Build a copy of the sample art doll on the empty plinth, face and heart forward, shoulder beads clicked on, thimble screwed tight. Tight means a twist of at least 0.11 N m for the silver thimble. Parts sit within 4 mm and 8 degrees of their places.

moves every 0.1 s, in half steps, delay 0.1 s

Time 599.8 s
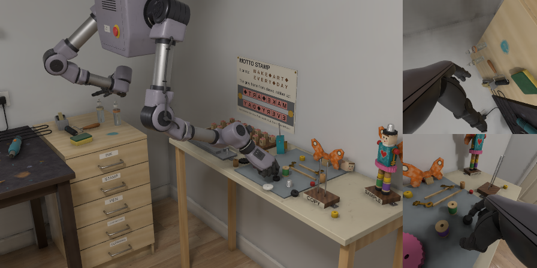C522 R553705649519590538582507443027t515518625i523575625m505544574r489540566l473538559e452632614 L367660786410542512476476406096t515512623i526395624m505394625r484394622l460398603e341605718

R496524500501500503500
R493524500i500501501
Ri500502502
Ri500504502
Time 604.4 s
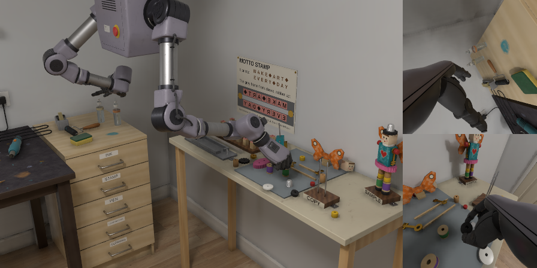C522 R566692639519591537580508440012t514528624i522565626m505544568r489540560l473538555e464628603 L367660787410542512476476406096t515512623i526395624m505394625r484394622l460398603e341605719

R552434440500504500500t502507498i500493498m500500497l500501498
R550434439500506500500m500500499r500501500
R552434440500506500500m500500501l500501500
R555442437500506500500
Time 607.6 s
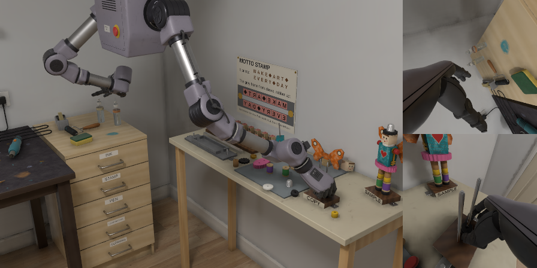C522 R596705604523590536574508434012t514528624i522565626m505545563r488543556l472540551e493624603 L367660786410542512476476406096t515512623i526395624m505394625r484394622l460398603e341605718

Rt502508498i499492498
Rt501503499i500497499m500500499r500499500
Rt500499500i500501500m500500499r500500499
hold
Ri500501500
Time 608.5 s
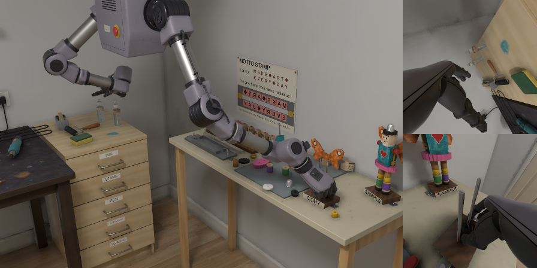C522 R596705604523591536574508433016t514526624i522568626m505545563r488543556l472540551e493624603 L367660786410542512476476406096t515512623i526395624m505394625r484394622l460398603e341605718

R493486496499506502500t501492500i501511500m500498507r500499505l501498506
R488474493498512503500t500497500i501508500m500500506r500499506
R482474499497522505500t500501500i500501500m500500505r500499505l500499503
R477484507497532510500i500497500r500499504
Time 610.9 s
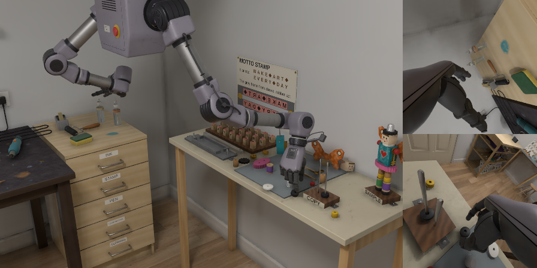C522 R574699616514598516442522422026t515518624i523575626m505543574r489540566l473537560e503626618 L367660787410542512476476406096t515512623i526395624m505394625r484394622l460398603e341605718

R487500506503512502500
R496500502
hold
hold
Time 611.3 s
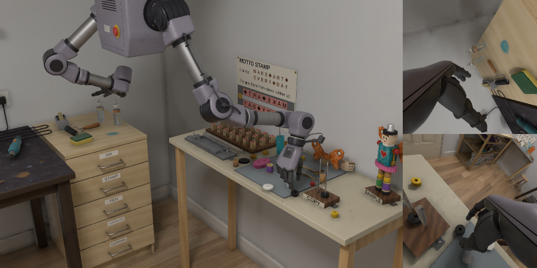C522 R572699617515597517436522426026t515518624i523575626m505543574r489540566l473537560e502626618 L367660786410542512476476406096t515512623i526395624m505394625r484394622l460398603e341605718

R500516500
R502532501497500498500
R501538503
R500534500
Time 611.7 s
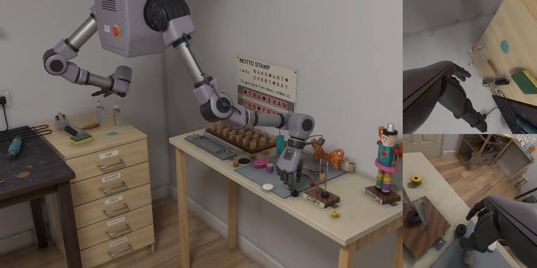C522 R572703617515598516436522426026t515518624i523575626m505543574r489540566l473537560e503627621 L367660787410542512476476406096t515512623i526395624m505394625r484394622l460398603e341605718

R500528500
R500522500
hold
R500504500
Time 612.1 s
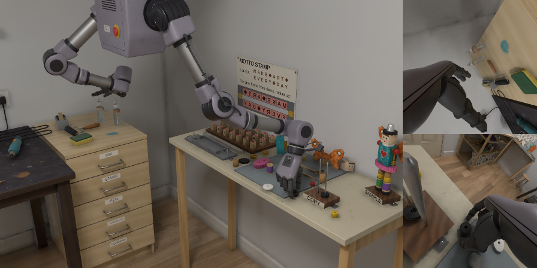C522 R572708617515598515436522426026t515518624i523574625m505543574r489540566l473537560e504627624 L367660787410542512476476406096t515512623i526395624m505394625r484394622l460398603e341605718

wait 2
Rt500502500i500499500
Rt500505500i500496500
hold
Rt500505500i500496500
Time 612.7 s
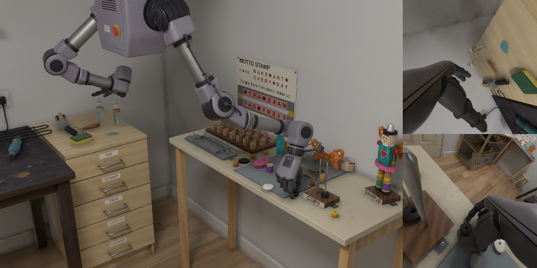C522 R572709617515598515436521426022t515521624i523572625m505543574r489540566l473537560e505627624 L367660786410542512476476406096t515512623i526395624m505394625r484394622l460398603e341605718

Rt500504500i500496500
Rt500504500i500496500
Rt500504500i500496500
Rt500504500i500496500
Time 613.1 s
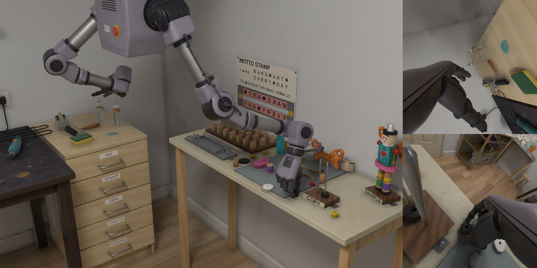C522 R572709617515598515436522426015t515525625i522567625m505543574r489540566l473537560e505627624 L367660786410542512476476406096t515512623i526395624m505394625r484394622l460398603e341605718

Rt500501500i500499500
R500498500t501505499i500496499m500500499l500500499
R502480501498498499500t501509497i500492497m500500497r500500497l500500497
R504456500495496497500t501511497i499490497
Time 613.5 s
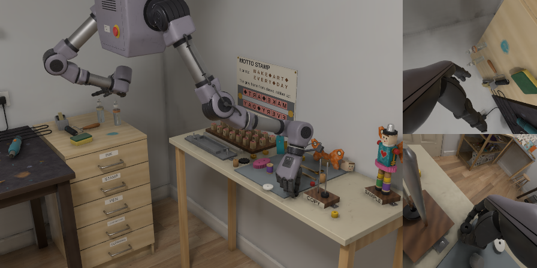C522 R572708617515598515436522426013t515527625i522566625m505543573r489540566l473537559e504627624 L367660787410542512476476406096t515512623i526395624m505394625r484394622l460398603e341605718

R515432497488492493500m500500497r500500497l500500497
R524418495483488490500t501511498i499490498m500500497r500500497l500500498
R531410495479486485500i499489497m500500497l500500498
R531410495477484484500t502510498m500500497r500500497l500500498
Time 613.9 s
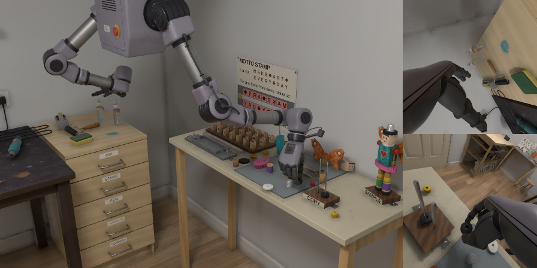C522 R576694616521598507443518420011t514528624i522566625m505543569r489540561l473537555e502627620 L367660787410542512476476406096t515512623i526395624m505394625r484394622l460398603e341605718

R529410494476484481500
R531412495477484480500m500500497r500501497l500501498
R537418492479486481500
R543434490481488484500
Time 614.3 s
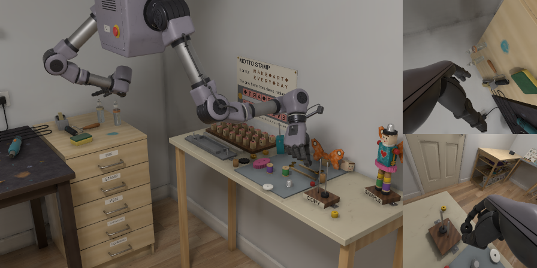C522 R582675615533594495455511412011t514528624i522565625m505543566r488541558l473538553e500628618 L367660786410542512476476406096t515512623i526395624m505394625r484394622l460398603e341605718

R544468489488490488500t503510498m500501498r500501499l500501499
R538500490493494491500
R523508493
R507504500m500501499r500501499l500501499
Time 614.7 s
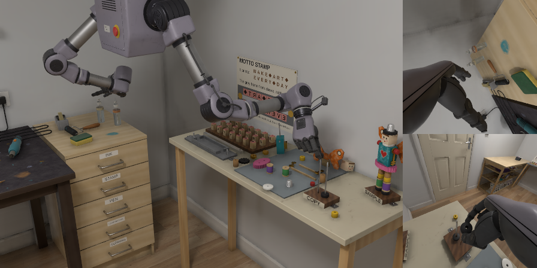C522 R591670612540591490460508409012t515528624i522565625m505544563r488542557l473539552e503626619 L367660786410542512476476406096t515512623i526395624m505394625r484394622l460398603e341605718

R500500500498500499500
hold
hold
R502502501
R502506501
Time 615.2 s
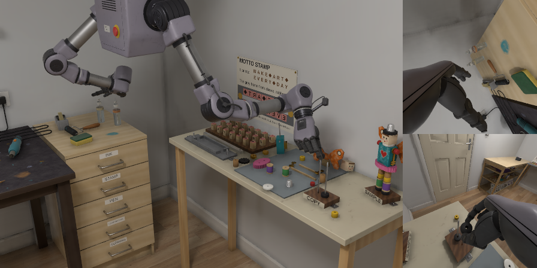C522 R591670612541591489460507408013t515528624i522565625m505545563r488543556l472540551e503627620 L367660786410542512476476406096t515512623i526395624m505394625r484394622l460398603e341605718

R502512501
R500522500
R500540500
R500556500
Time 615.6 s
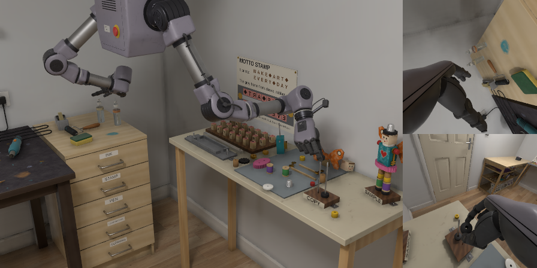C522 R592672612541591489460507408013t515528624i522565625m505545563r488543556l472540551e503627621 L367660786410542512476476406096t515512623i526395624m505394625r484394622l460398603e341605718

R500570500
R498578499
R499582502
R500578500
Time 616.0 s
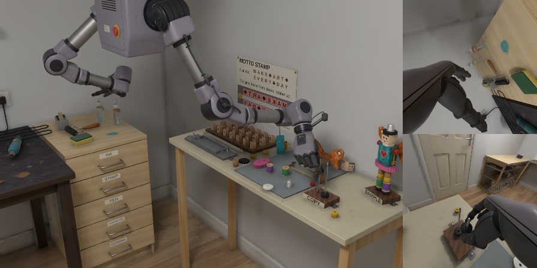C522 R592687612541591489460507409013t515528624i522565625m505545563r488543556l472540551e503628626 L367660786410542512476476406096t515512623i526395624m505394625r484394622l460398603e341605718

R500574500
R500562500
R499544502
R499528502
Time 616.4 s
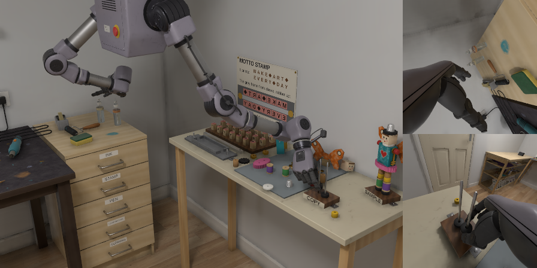C522 R592702612541591489460507408013t515528624i522565625m505545563r488543556l472540551e507627634 L367660786410542512476476406096t515512623i526395624m505394625r484394622l460398603e341605718

hold
R500504500
hold
hold
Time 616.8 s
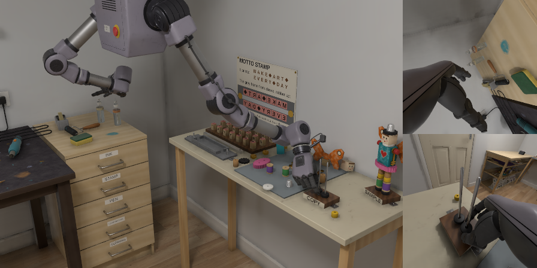C522 R592705612541591490460507408013t515528624i522565625m505545563r488543556l472540551e508627635 L367660786410542512476476406096t515512623i526395624m505394625r484394622l460398603e341605718

Rt501505499i499495499
Rt499500500i500499500
Rt500499500i500501500
Rt500499500
Rt500499500i500501500
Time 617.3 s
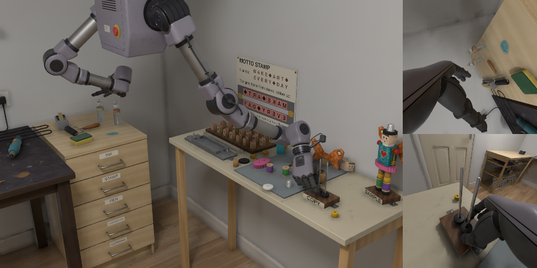C522 R592705612541591490460507408014t515527624i522567626m505545563r488543556l472540551e508627635 L367660786410542512476476406096t515512623i526395624m505394625r484394622l460398603e341605718

Rt500498500i500501500
Rt500493500i500505500m500500501
R497500501t500490500i501508500m500499505r500498505l500499504
R487484511502496501500t500491500i501510500m500499506r500497506l501498505
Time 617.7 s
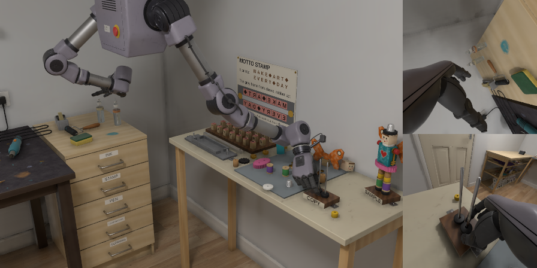C522 R592705612541591490460507408016t515525624i522567625m505545563r488543556l472540551e508627636 L367660786410542512476476406096t515512623i526395624m505394625r484394622l460398603e341605718

R471468522502492501500t500496500i501508500m500500506r500497507l501498506
R454472547500480500500t500501500i500501500m500500506r500499505l500499504
R444484571500470500500i500497500m500499505r500500504l500500503
R440492583500466500500
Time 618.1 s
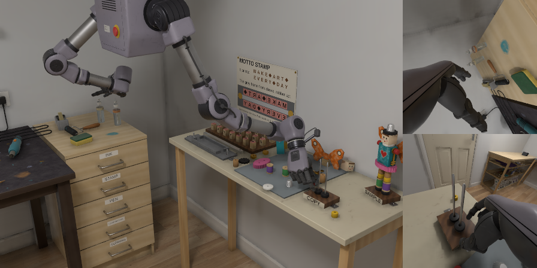C522 R586700617541591493467508406028t515518624i523577625m505544570r489539563l473538557e499631631 L367660786410542512476476406096t515512623i526395624m505394625r484394622l460398603e341605718

R442492582500464500500m500500502l500500501
R444492579500462500500
R445494577500460500500
R445494577501460498500
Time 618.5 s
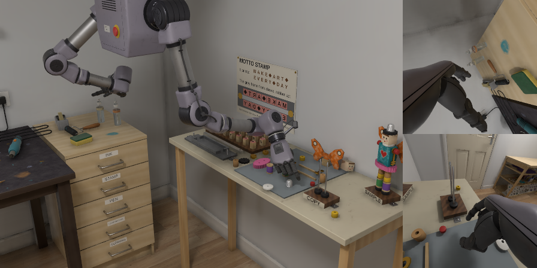C522 R575699635542591503491508401025t515519624i523574625m505544574r489540566l473538559e482636633 L367660787410542512476476406096t515512623i526395624m505394625r484394622l460398603e341605718

R447492578503462499500
R443492580502464501500
R446492580500468500500
R454494566501476498500
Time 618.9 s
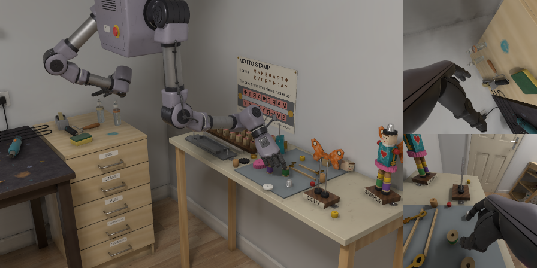C522 R563697651539591515519508402025t515519624i523574625m505544574r489540566l473538559e466637638 L367660786410542512476476406096t515512623i526395624m505394625r484394622l460398603e341605718

R467496548501484498500
R483498525
hold
hold
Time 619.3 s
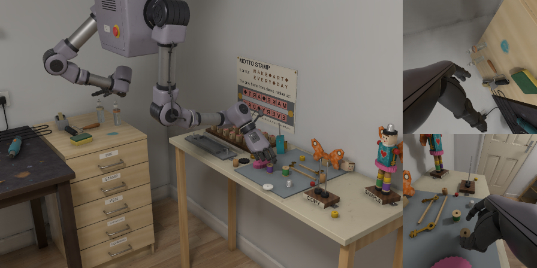C522 R556696662537591520531508405025t515519624i523574625m505544574r489540566l473538559e457637644 L367660787410542512476476406096t515512623i526395624m505394625r484394622l460398603e341605718

hold
R500516500
R498532499
R498540499
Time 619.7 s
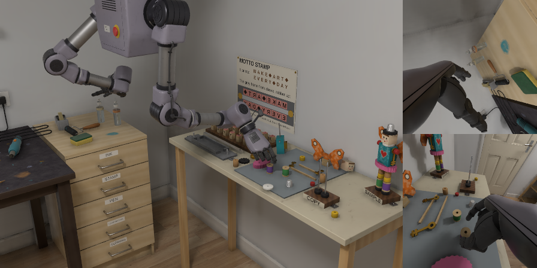C522 R556697662537591520531508405025t515519624i523574625m505544574r489540566l473538559e457637644 L367660786410542512476476406096t515512623i526395624m505394625r484394622l460398603e341605718

R498536499
R500528500
R500520500
R500510500
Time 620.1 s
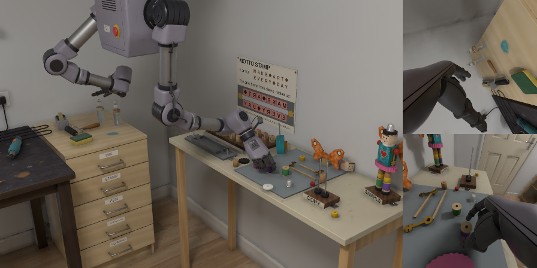C522 R556705662537591520531508405025t515519624i523574625m505544574r489540566l473538559e459637644 L367660786410542512476476406096t515512623i526395624m505394625r484394622l460398603e341605718

hold
hold
Rt500501500i500499500
Rt500504500i500496500
hold
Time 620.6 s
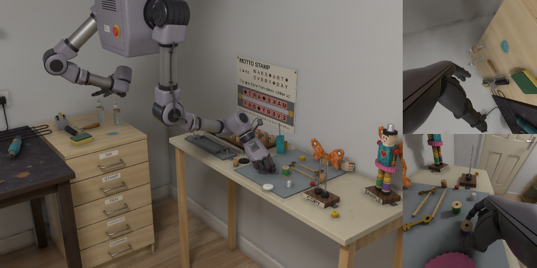C522 R556706662537591520531508405023t515520624i523572625m505544574r489540566l473538559e459637644 L367660786410542512476476406096t515512623i526395624m505394625r484394622l460398603e341605718

Rt500504500i500496500
Rt500504500i500496500
Rt500504500i500496500
Rt500504500i500496500
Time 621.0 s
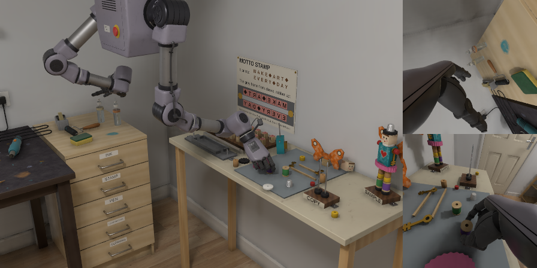C522 R556706662537591520531508405015t515525624i522567625m505544574r489540566l473538559e459637644 L367660786410542512476476406096t515512623i526395624m505394625r484394622l460398603e341605718

Rt500504500i500496500
Rt500504500i500496500
R501496498t500502500i500499500
R505478496500498500500t501506498i500495498m500500498r500500499l500500499
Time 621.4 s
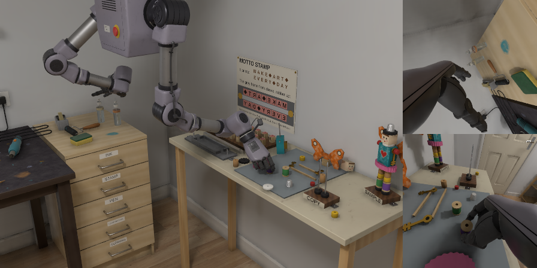C522 R556706662537591520531508405012t515527625i522565626m505544574r489540566l473538559e459637644 L367660786410542512476476406096t515512623i526395624m505394625r484394622l460398603e341605718

R511456486500496500500t501510497i499491497m500500497r500500497l500500497
R525442466500490500500t501511497i499489497m500500497
R538436443500486500500m500500497r500500497l500500498
R548434431500482500500m500500497r500500497l500500498
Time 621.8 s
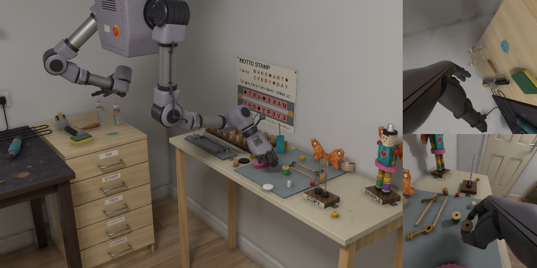C522 R560695656536591522537508407010t514529624i522564625m505544571r489540563l473538556e460637636 L367660787410542512476476406096t515512623i526395624m505394625r484394622l460398603e341605719

R548436431499482502500m500500497l500500498
R549436433500480500500m500500497r500500497l500500498
R550436432500480500500
R549438429500480500500t503510498m500500497r500501497l500501498
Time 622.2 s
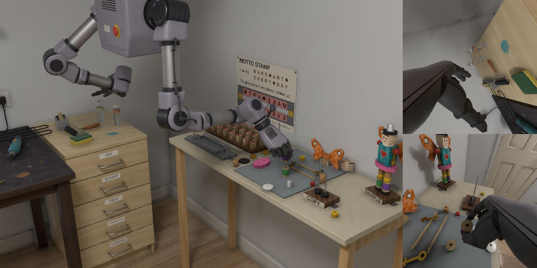C522 R569683643533591527548508413010t514529624i522564625m505544567r489540559l473538554e465635621 L367660787410542512476476406096t515512623i526395624m505394625r484394622l460398603e341605719

R551438430500478500500
R552440428498478499500m500500497l500501498
R552444428500478500500m500501498r500501499
R555456423500478500500
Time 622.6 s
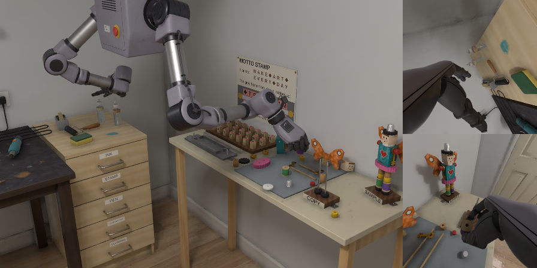C522 R579671629529591531561508421011t515529624i522564625m505544564r488541557l473539552e477624596 L367660787410542512476476406096t515512623i526395624m505394625r484394622l460398603e341605719

R558468418500480500500m500501499r500501499l500501499
R559486416500482500500
R556498421500486500500
R546506434500490500500
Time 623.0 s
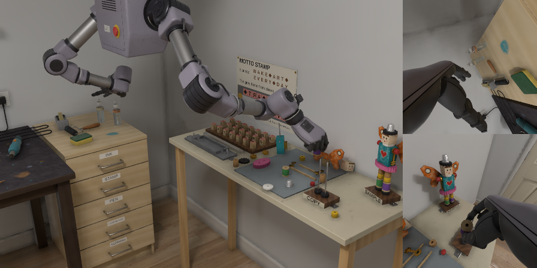C522 R591665612523591535571508431011t515529624i522564625m505545563r488542556l472540551e490601574 L367660786410543512476476406096t515512623i526395624m505394625r484394622l460398603e341605719

R532508454500494500500
R516506477
R505502491
hold
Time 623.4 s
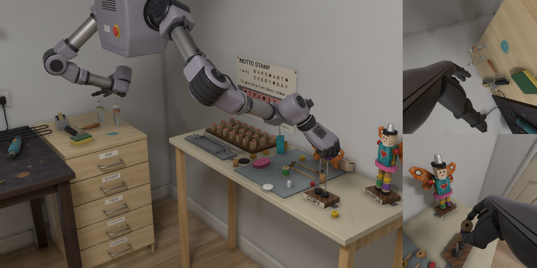C522 R596666604522591536574509433011t515529624i522564625m505545563r488542556l472540551e495595572 L367660787410542512476476406096t515512623i526395624m505394625r484394622l460398603e341605718

hold
R499504502498500499500
R501508503
R499516502
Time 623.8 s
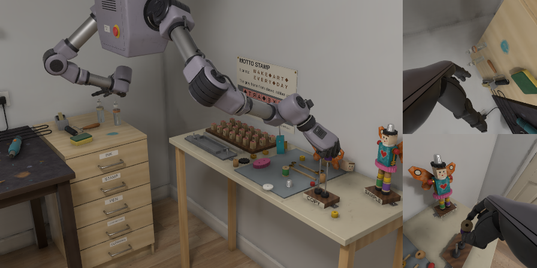C522 R596667604522591535574508433011t515529624i522564625m505545563r488542556l472540551e495595572 L367660786410542512476476406096t515512623i526395624m505394625r484394622l460398603e341605718

R500522500
R500534500
R500546500
R500562500
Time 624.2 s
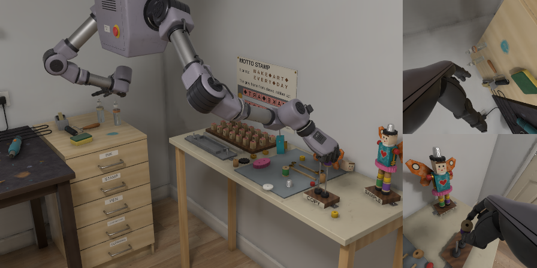C522 R596673604522591535574508433011t515529624i522564625m505545563r488542556l472540551e493601576 L367660786410542512476476406096t515512623i526395624m505394625r484394622l460398603e341605718

R500572500
R500578500
R500574500
R499566502
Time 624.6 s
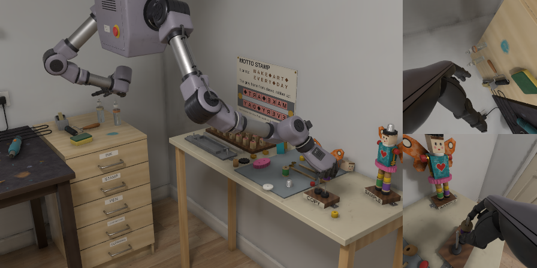C522 R596688604522591536574508434011t515528624i522564625m505545563r488542556l472540551e491614587 L367660787410542512476476406096t515512623i526395624m505394625r484394622l460398603e341605718

R497556501
R498540499
R500526500
R500512500
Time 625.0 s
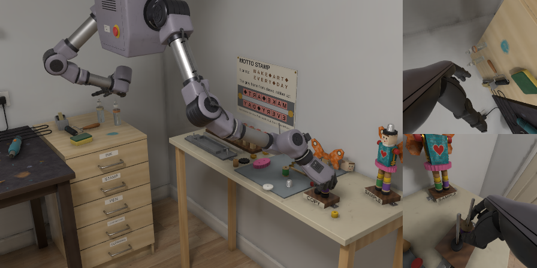C522 R596698604522591536574508433011t515529624i522564625m505545563r488542556l472540551e492621597 L367660786410542512476476406096t515512623i526395624m505394625r484394622l460398603e341605718

hold
hold
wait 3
R501502498
hold
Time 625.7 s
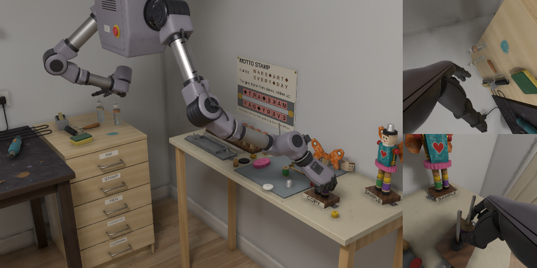C522 R596699604522591535574508433011t515529624i522564625m505545563r488542556l472540551e492621597 L367660786410542512476476406096t515512623i526395624m505394625r484394622l460398603e341605718

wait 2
Rt501505499i500495499
Rt500499500i500499500
R498502499i500501500
hold
Rt500499500i500501500
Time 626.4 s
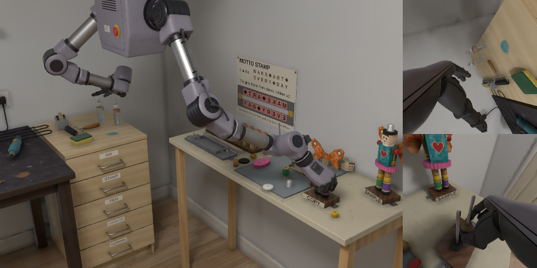C522 R596699604522591535574508433014t515527624i522566626m505545563r488542556l472540551e492621597 L367660786410542512476476406096t515512623i526395624m505394625r484394622l460398603e341605718

Ri500501500
Rt500495500i500505500m500500501
R500496500t500493500i501507500m500499505r500499505l500499504
R493476491m500500506l501498505
R483458485500502500500t500497500m500500506r500500506l500498506
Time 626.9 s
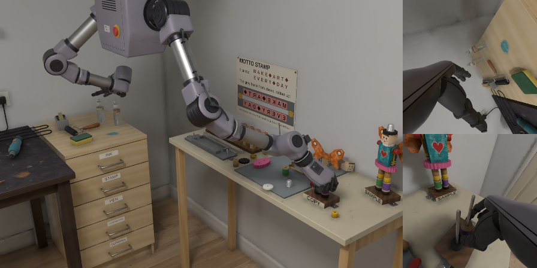C522 R596698604522591535574508433022t515521625i523571626m505544566r488541559l473539553e492621597 L367660787410542512476476406096t515512623i526395624m505394625r484394622l460398603e341605718

R459454499500508500500m500500505r500499505l500499505
R434462521500514500500m500499505r500499504
R416482541500518500500r500499503
R413498553503522499500
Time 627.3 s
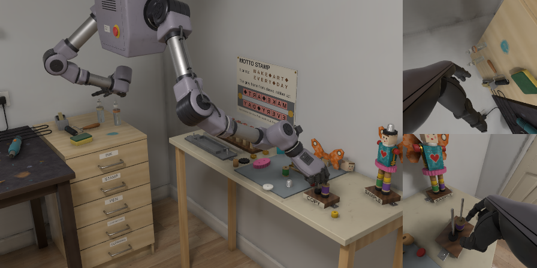C522 R586690605525591533569507428024t515519625i523573626m505544573r489540565l473538559e484616586 L367660786410542512476476406096t515512623i526395624m505394625r484394622l460398603e341605718

R416508567503524499500
R424510578502526501500
R444512588500526500500
R462514596500526500500
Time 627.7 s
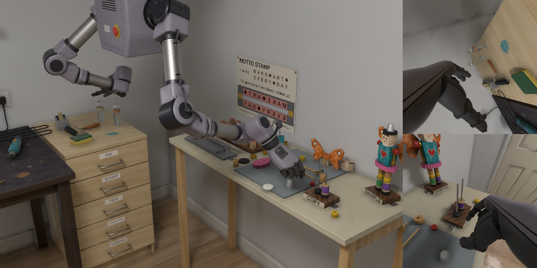C522 R570691619531591529555508417024t515519625i523573626m505544574r489540566l473538559e470622592 L367660786410542512476476406096t515512623i526395624m505394625r484394622l460398603e341605718

R485516605500526500500
R502516608502526501500
R512514605502522501500
R515512597500518500500
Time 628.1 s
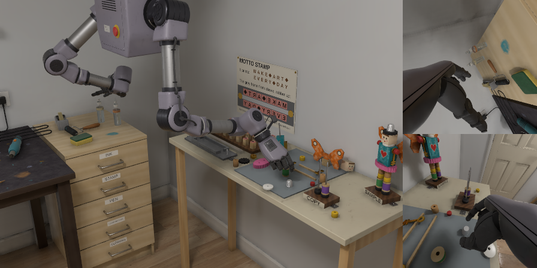C522 R568694640536590523539508408024t515519625i523573626m505544574r489540566l473538559e466634618 L367660787410542512476476406096t515512623i526395624m505394625r484394622l460398603e341605718

R513510580500512500500
R510508557500508500500
R506506529
hold
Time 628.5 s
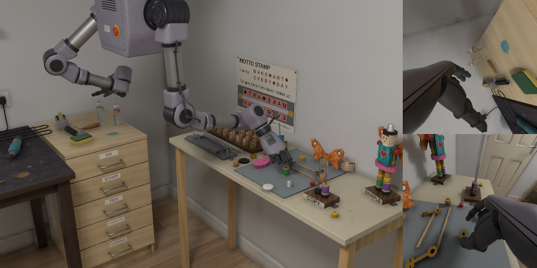C522 R570696655537591520531508405024t515519625i523573626m505544574r489540566l473538559e470637638 L367660787410542512476476406096t515512623i526395624m505394625r484394622l460398603e341605718

hold
hold
R500516500
R499532497
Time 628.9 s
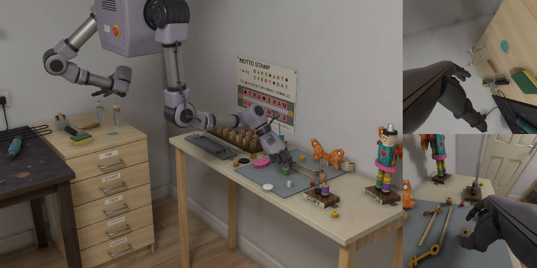C522 R570696655538591520531508405024t515519625i523573626m505544574r489540566l473538559e470637638 L367660786410542512476476406096t515512623i526395624m505394625r484394622l460398603e341605718

R498536499
R500534500
R500528500
R500520500
